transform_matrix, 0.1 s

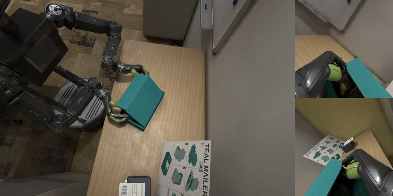R 595 -98 926, 97 14 -20, 14 -99 0, 7, tips 14 39 125, 22 57 127, 4 64 124, -12 60 121, -28 59 109. L 612 108 917, 83 -43 -35, -46 -89 2, 4, tips 16 -40 124, 22 -58 127, 4 -61 124, -12 -60 121, -28 -55 109. Base. Camera 747 -278 1689, -11 36 -93, 93 38 4
right matrix: 0.199 0.145 0.969 0.595 0.031 -0.989 0.142 -0.098 0.979 0.002 -0.201 0.926; gripper: 0.007; thumb: 0.014 0.039 0.125; index: 0.022 0.057 0.127; middle: 0.004 0.064 0.124; ring: -0.012 0.060 0.121; little: -0.028 0.059 0.109
left matrix: 0.321 -0.458 0.829 0.612 -0.149 -0.889 -0.433 0.108 0.935 0.015 -0.354 0.917; gripper: 0.004; thumb: 0.016 -0.040 0.124; index: 0.022 -0.058 0.127; middle: 0.004 -0.061 0.124; ring: -0.012 -0.060 0.121; little: -0.028 -0.055 0.109
base: 0.000 0.000 0.000

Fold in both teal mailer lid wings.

right matrix: 0.205 0.157 0.966 0.596 0.039 -0.988 0.152 -0.096 0.978 0.007 -0.208 0.925; gripper: 0.014; thumb: 0.015 0.034 0.124; index: 0.022 0.061 0.126; middle: 0.004 0.070 0.124; ring: -0.012 0.065 0.121; little: -0.028 0.064 0.109
left matrix: 0.343 -0.441 0.829 0.612 -0.156 -0.897 -0.413 0.108 0.926 0.012 -0.377 0.914; gripper: 0.000; thumb: 0.015 -0.049 0.121; index: 0.020 -0.047 0.123; ring: -0.012 -0.059 0.121
